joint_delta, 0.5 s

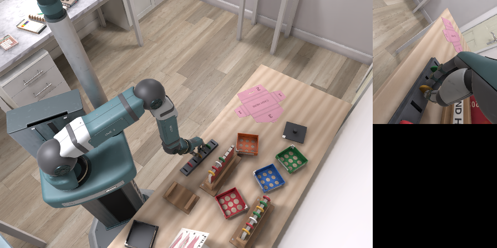R joints -99 71 110 -42 -20, -19 486 41, 19 13 -97, -43 90 4, 7, tips 15 36 124, 24 58 126, 7 58 126. Torso joints 819. Base. Camera 604 266 1285, -54 15 -83, 37 93 -7

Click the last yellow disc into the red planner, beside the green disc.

R499505496499500493t501513496i499492498m499492497 B500500500
